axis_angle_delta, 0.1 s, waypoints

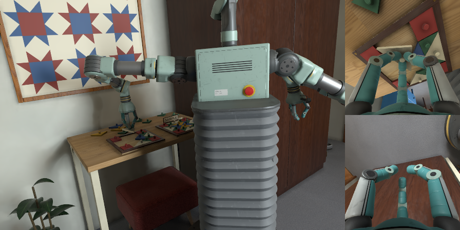R 320 -384 72, 14 -25 -96, 16 96 -23, 22, tips 0 -19 146, 16 9 146, -16 9 146. L 248 556 74, 3 -3 -100, 66 -75 4, 8, tips 0 11 146, 10 -6 146, -11 -6 146. Base. Camera -988 84 462, 95 17 -26, 15 -98 -9

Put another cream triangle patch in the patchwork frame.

right position: 0.0 -0.1 -0.1; gripper: 2.2; thumb: 0.0 0.0 0.0; index: 0.0 0.0 0.0; middle: 0.0 0.0 0.0
left position: -5.0 1.3 -0.3; rotation: -0.02 0.02 -1.00 9.0; gripper: 0.0; thumb: 0.0 -0.7 -0.3; index: -1.0 0.5 -0.5; middle: 1.0 0.5 -0.5
base: 0.0 0.0 0.0
